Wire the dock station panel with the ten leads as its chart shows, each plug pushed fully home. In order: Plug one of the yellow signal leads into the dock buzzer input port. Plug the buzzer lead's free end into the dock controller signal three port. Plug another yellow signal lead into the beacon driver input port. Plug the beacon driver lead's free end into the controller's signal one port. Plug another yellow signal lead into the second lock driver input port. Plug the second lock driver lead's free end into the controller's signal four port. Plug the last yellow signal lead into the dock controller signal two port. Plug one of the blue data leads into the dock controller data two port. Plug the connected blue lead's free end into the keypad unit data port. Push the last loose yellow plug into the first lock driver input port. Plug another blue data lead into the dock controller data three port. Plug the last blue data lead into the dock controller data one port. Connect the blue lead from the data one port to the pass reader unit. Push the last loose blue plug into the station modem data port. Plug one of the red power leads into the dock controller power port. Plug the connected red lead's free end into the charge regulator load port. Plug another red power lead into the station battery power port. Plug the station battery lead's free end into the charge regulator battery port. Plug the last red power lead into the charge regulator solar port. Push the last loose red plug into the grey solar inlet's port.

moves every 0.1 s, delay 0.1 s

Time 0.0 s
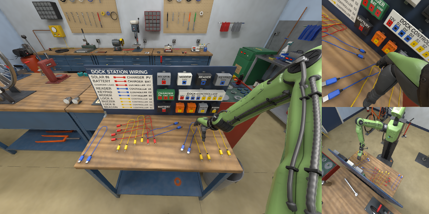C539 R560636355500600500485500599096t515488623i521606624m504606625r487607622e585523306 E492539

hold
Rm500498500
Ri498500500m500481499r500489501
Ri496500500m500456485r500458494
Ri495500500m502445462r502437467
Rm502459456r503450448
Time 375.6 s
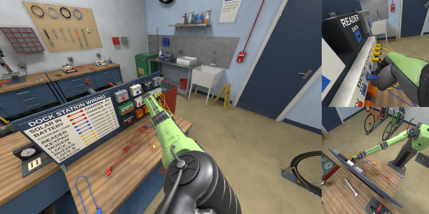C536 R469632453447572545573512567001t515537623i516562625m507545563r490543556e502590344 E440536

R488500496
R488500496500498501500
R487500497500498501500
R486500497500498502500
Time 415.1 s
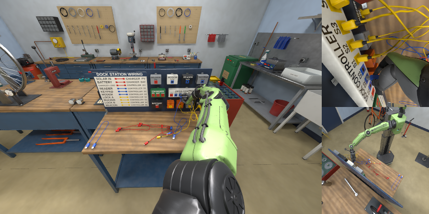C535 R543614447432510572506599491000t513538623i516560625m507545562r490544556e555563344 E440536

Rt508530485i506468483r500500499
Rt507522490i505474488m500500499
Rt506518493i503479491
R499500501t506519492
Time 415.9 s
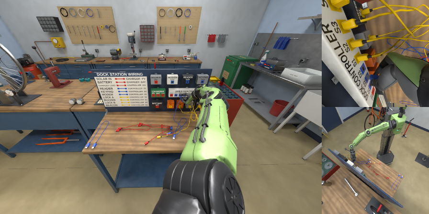C535 R542613447432510573506600492001t515537623i516560625m507545561r490544555e556563345 E440536

R500500503t506525489i505474488
Rt506526488i505473487
Rt506524489
Ri505474488
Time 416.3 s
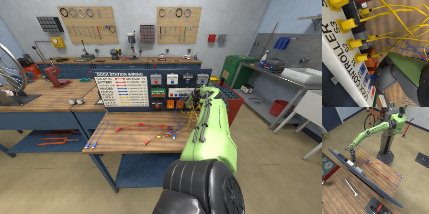C535 R542613447432510573506599492000t515537623i516560625m507545562r490544556e555563345 E440536

hold
hold
R501501502500501500500
R501501502498503503500
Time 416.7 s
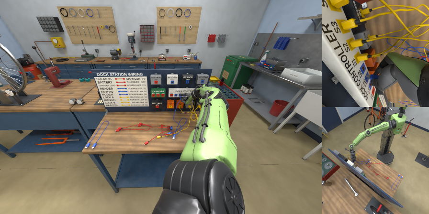C535 R542613447432510573506599492000t515538623i516560625m507545562r490544556e555563345 E440536

R501501502497505506500
R500501503497506505500
R500501504497505503500t507523490i505475489
hold
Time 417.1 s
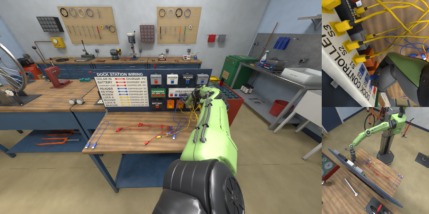C535 R542614447436509576499599488000t514538623i516560625m507545562r490544556e556564345 E440536

hold
hold
R502502503502500502500
R502503502503500503500
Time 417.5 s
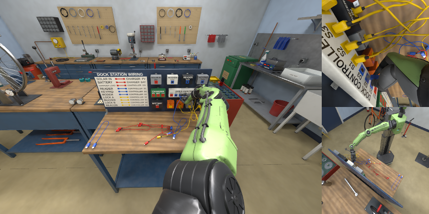C535 R542613448437509577498599486000t513538623i515560625m507545562r490544556e556563345 E440536

R501503503502501502500
R501502504501502501500
hold
hold
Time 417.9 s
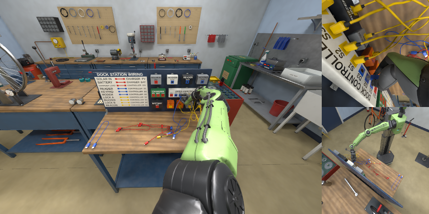C535 R542614448437505578495599489000t513538623i515560625m507545562r490544556e557565344 E440536

R502501503500498496500
R502501502499497492500t510523490i505475489
R501500503498498493500
R500500504499500496500
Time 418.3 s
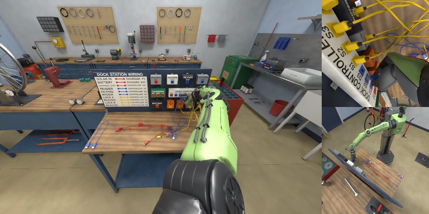C535 R543614448436509576500599489000t513538623i516560625m507545562r490544556e556564345 E440536

R501501504499501498500
hold
hold
R502502503501502506500
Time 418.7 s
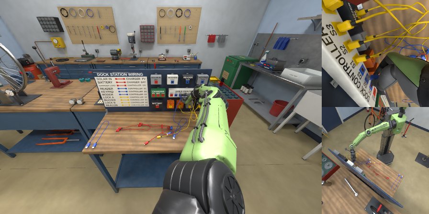C535 R543614448436512576504599487000t513538623i516560625m507545562r490544556e555563346 E440536

R501503502501504512500
R501503503500505510500
R501502504499504506500
hold
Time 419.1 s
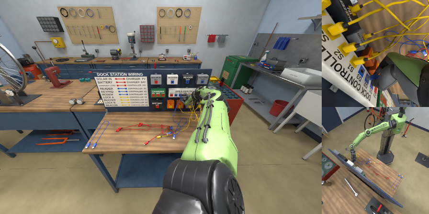C535 R542614448438505579492599488000t513538623i516560625m507545562r490544556e557565344 E440536

hold
Rt511523490
hold
hold
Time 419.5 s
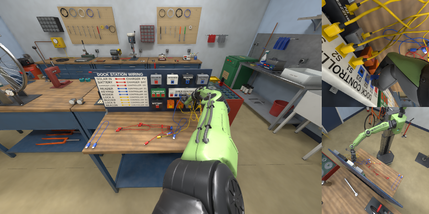C535 R542614448439504579490599488000t513538623i516560625m507545562r490544556e557566344 E440536

hold
hold
hold
hold
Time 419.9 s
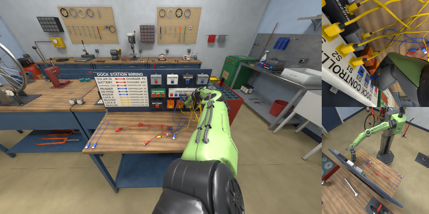C535 R542614448439504579490599488000t514538623i516560625m507545562r490544556e557566344 E440536

R502502503
R502502501499499501500
R503502497498497502500
R502502495498496502500
R501501493498496502500
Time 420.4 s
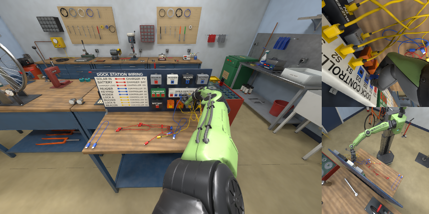C535 R543614447438504578488598486001t517537623i516560625m507545562r490544556e557566343 E440536

R500499490498495502500t501520492i504480491
R500499489498495502500t496510496i502487495
R500499493498497501500t493507498i501490497
R501500497
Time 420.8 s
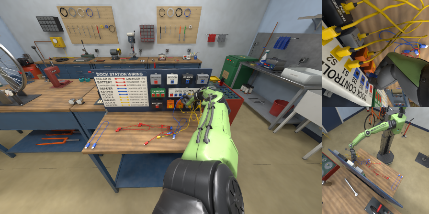C535 R543614443432504574487598482000t524538623i517560625m507545562r490544556e558567343 E440536

hold
Rt500509497
hold
hold
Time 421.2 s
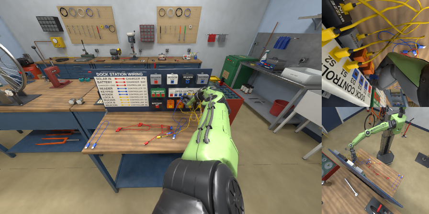C535 R543614442432505573487597481002t518536624i516560625m507545562r490544556e558567343 E440536

hold
hold
Rt499510497
hold
hold
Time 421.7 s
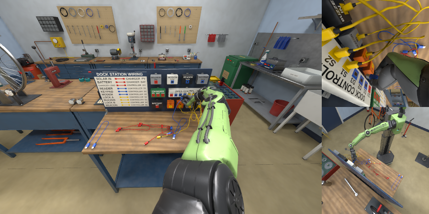C535 R543614442432505573487597481002t518536624i516560625m507545562r490544556e558567343 E440536

hold
hold
R493498496498497502500t500515494i503484493r500499500
R485495491495494504500t500517493i503482492
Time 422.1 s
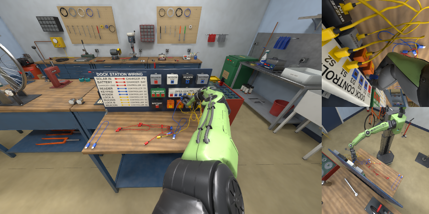C535 R543614442431505573486597481002t517536624i516560625m507545562r490544556e558567343 E440536

R478492486492491503500t501519493i504481492
R474491483490488501500t501519493
R480494487492490496500t501521492i504479492
R489500494496493492500t501519493i501481492
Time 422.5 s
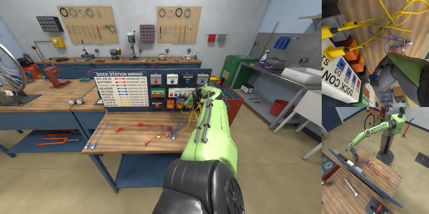C535 R533612435422511561488594467001t516536624i519560625m507545562r490543556e556564344 E440536

Rt502518493i499480492
Rt505517493
Rt506518493
Rt506518493
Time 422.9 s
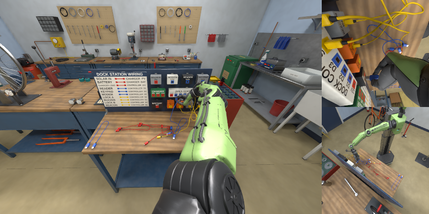C535 R531612434420517558495594465001t514537623i518560625m507545562r490543556e554561345 E440536

hold
hold
hold
hold
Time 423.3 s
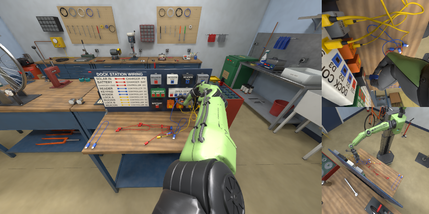C535 R531612434420517558495594465001t516536624i518559625m507545562r490543556e554561345 E440536

hold
hold
R499497500
R499491500e499491500
R500482500e500483500
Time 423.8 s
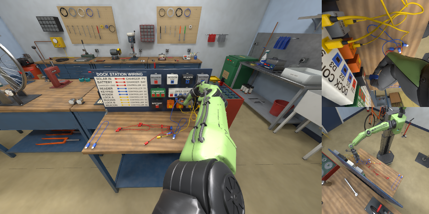C535 R531612434420517558495593465001t516536624i518559625m507545562r490543556e554562345 E440536

R500477499e499479500
R500478498e500479500
R500483499e501480500
R500491500e501488500
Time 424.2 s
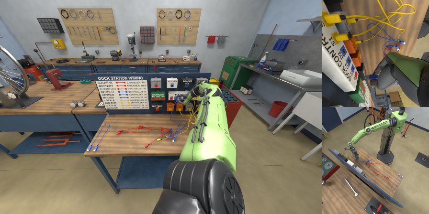C535 R531611434420517558495594465001t516536624i518559625m507545562r490543556e553562345 E440536

R500498500
hold
hold
hold
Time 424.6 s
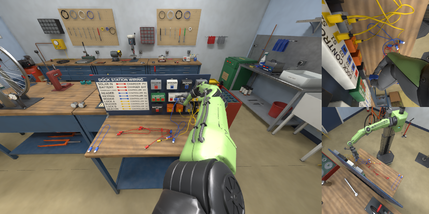C535 R532612434420517558495593465001t517536624i518559625m507545562r490543556e554561345 E440536

hold
hold
hold
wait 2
R507505499503499500500
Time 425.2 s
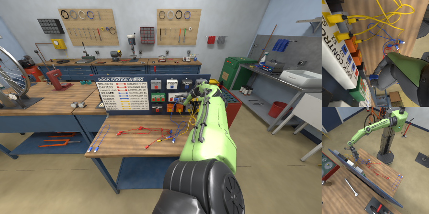C535 R531612434420517558495594465001t517536624i518559625m507545562r490543556e554561345 E440536

R515511499507500501500
R523519502512502500500
R525525506516504498500t504519493i501481492
R519524511514507496500
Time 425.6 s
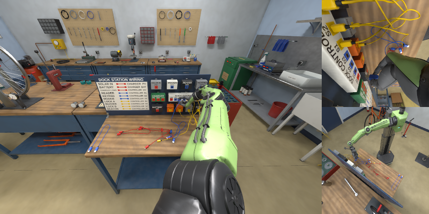C535 R537617435421511560494597475001t517536624i518559625m507545562r490543556e557566343 E440536

R510516515510510495500t504524490i503477490
R504509515507510495500t503528487i505474487
R501504511504507496500t502531485i505469484
R500501505502504498500t503530486
